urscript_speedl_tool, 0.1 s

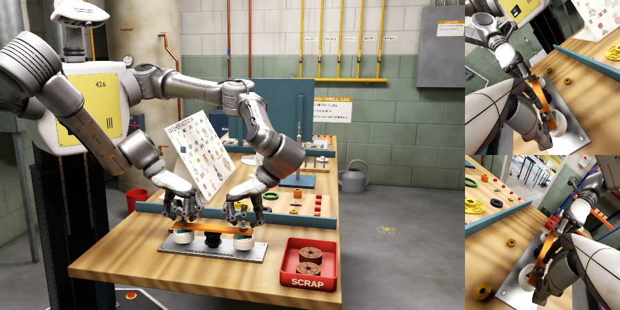R -143 463 1030, 0 100 0, 97 0 -23, 20, tips 16 26 122, 17 77 124, 7 47 73, -11 45 65. L 25 463 989, 0 100 0, 97 0 -23, 19, tips 16 -26 122, 17 -75 123, 7 -47 73, -11 -45 65. Base. Camera 1324, 0 26 96, 100 1 0

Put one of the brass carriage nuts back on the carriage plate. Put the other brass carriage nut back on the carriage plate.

speedl(in_tool([0.002, -0.037, -0.069, 0.00, 0.00, 0.00]), a=5) # right
rq_move(204) # right
set_thumb([0.000, 0.000, 0.000]) # right
set_index([0.000, 0.000, 0.000]) # right
set_middle([0.000, 0.001, 0.014]) # right
set_ring([0.000, -0.005, 0.019]) # right
speedl(in_tool([0.001, 0.037, -0.068, 0.00, 0.00, 0.00]), a=5) # left
rq_move(204) # left
set_thumb([0.000, 0.000, 0.000]) # left
set_index([0.000, 0.000, 0.000]) # left
set_middle([0.000, -0.001, 0.014]) # left
set_ring([0.000, 0.001, 0.012]) # left
set_base([0.000, 0.000, 0.00])
